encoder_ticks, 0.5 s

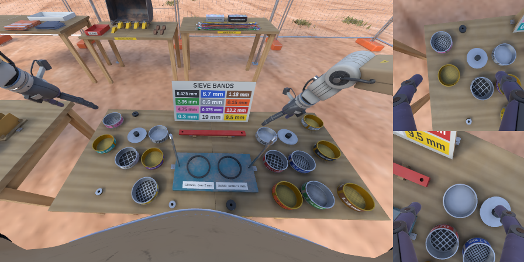R joints 103 42 -124 76 -51 10 -162, 518 -377 159, 25 9 -96, 34 -94 0, 120, tips 0 -69 146, 0 68 147. L joints 127 69 -117 102 -72 2 -151, 451 456 299, 42 -4 -91, -8 -100 0, 119, tips 0 69 146, 0 -67 147. Torso joints 557. Base. Camera 92 2 634, 60 1 -80, 2 -100 0
3220,2529,634,2916,1466,2166,201,120,0,-69,146,0,68,147,3497,2828,715,3212,1227,2076,328,119,0,69,146,0,-67,147,557,0,0,2048

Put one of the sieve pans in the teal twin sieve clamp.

3201,2542,681,2917,1438,2144,183,120,0,-69,146,0,68,146,3347,2850,925,3204,1152,2036,307,120,0,68,146,0,-68,146,506,0,0,2048
